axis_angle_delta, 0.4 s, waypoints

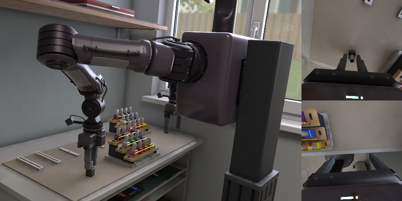R 346 -187 116, 0 0 -100, 17 -99 0, 110. L 361 264 52, 0 0 -100, 40 -92 0, 29. Base. Camera -401 857 470, 64 -75 -18, -74 -66 9

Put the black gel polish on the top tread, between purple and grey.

right position: 0.0 0.0 0.1; rotation: 0.86 -0.52 0.05 0.1
left position: 0.0 0.0 0.0; rotation: -0.18 -0.98 0.09 0.1; gripper: 0.9
base: 0.0 0.0 0.0
